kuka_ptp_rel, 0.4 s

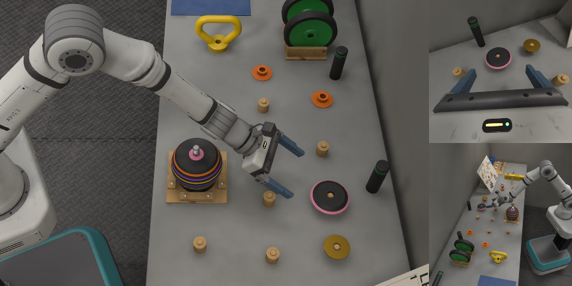R joints 16 39 105 -125 26 -36, 700 -272 967, 60 -56 -58, -68 -73 0, 106. Torso joints 516. Camera 256 -772 2041, 24 50 -83, 90 -43 0

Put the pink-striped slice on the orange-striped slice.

PTP_REL {A1 3.04, A2 9.29, A3 -14.39, A4 0.12, A5 -5.26, A6 -4.67}
